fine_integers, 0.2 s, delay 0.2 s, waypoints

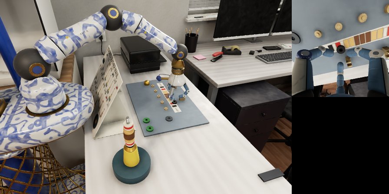R 641 57 44, 0 0 -100, 75 66 0, 36, tips 0 -26 132, 23 13 133, -22 13 132. Base. Camera 284 -670 607, 21 79 -57, 96 -27 -1
64054,5694,4386,12883,28612,-7,3606,0,-2631,13204,2265,1258,13265,-2234,1305,13227,0,0,0

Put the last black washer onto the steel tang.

64042,5649,2333,12876,28608,-3,3583,0,-2626,13204,2275,1237,13255,-2239,1316,13221,7,-5,5
